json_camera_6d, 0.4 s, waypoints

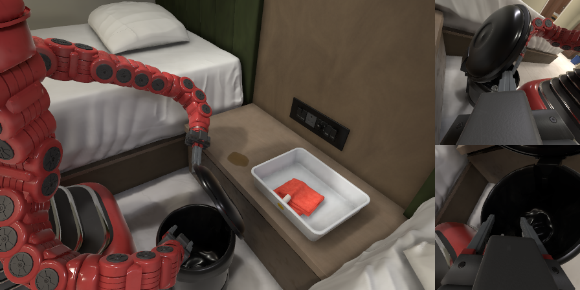R -110 285 868, 5 4 100, 71 70 -6, 59. L -72 83 923, -3 85 -52, -83 -31 -46, 0. Camera 1043, 2 -79 -62
{"right": {"position": [-0.110, 0.285, 0.868], "rotation": [0.700, -0.714, -0.012, 0.712, 0.699, -0.065], "gripper": 0.059}, "left": {"position": [-0.072, 0.083, 0.923], "rotation": [0.553, -0.418, -0.720, -0.833, -0.309, -0.460], "gripper": 0.000}}

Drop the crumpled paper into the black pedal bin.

{"right": {"position": [-0.109, 0.283, 0.867], "rotation": [0.702, -0.712, -0.016, 0.710, 0.701, -0.065], "gripper": 0.071}, "left": {"position": [-0.072, 0.083, 0.923], "rotation": [0.553, -0.418, -0.721, -0.832, -0.309, -0.460], "gripper": 0.000}}
